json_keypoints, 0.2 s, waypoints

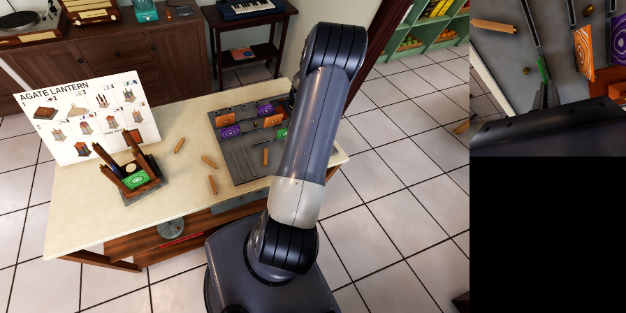R 487 -284 81, 0 0 -100, 100 0 0, 4. Base. Camera 8 129 757, 52 -18 -84, -33 -94 0
{"arm": {"points": [487.6, -284.3, 201.3, 475.2, -284.1, 81.3, 499.6, -284.2, 81.3]}, "base": [0.0, 0.0, 0.000]}

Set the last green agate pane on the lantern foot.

{"arm": {"points": [486.1, -283.7, 226.4, 476.9, -283.9, 106.3, 497.2, -283.9, 106.5]}, "base": [0.0, 0.1, 0.000]}
